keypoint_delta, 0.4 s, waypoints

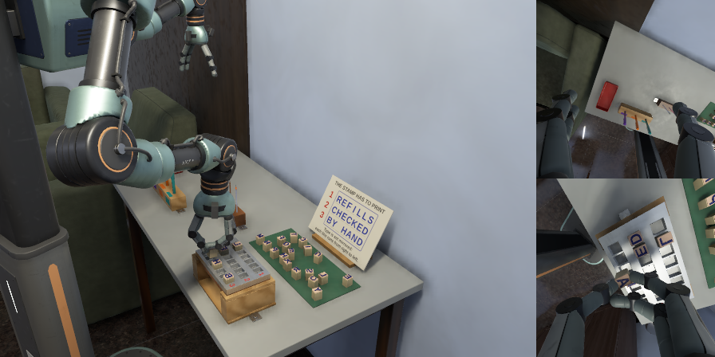R -129 602 865, -7 100 -2, 99 7 13, 2, tips 0 -18 145, 12 13 145, -12 -12 128. L -242 358 1581, 0 100 0, 78 0 -62, 126, tips 0 75 145, 12 -74 147, -12 -74 147. Base. Camera 733, 0 44 90, 100 1 0

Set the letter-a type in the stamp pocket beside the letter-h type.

R492503496521503510512499508t500505498i500495498m500500500 L500500500500500500500500500 B500500500
